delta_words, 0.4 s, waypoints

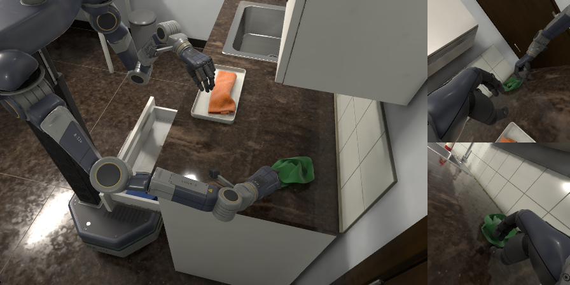R 201 827 493, 38 87 33, 66 -50 56, 18, tips 15 30 125, 23 64 125, 6 63 125, -10 40 66, -21 39 59. L -7 682 776, 38 82 -43, -56 57 60, 29, tips 15 -25 124, 24 -69 126, 6 -69 126, -10 -40 66, -21 -39 60. Base. Camera 1761, 3 79 62, 100 -3 0

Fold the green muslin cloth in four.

R right 1 down 2 away 1 tipaway 0 open 1t500500500i500500500m500500500r500500500l500500500 L right 0 close 1t500499500i500500500m500500500l500500500 B500500500
